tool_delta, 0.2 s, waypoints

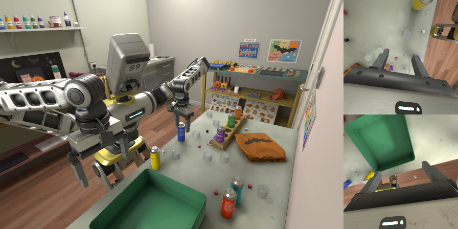R -183 320 344, 0 100 0, -64 0 -77, 110. L 34 439 732, 1 100 1, -63 0 77, 62. Base. Camera 632, -2 45 89, 100 4 0

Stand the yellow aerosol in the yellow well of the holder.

R500500500500500500500 L638529523500501501500
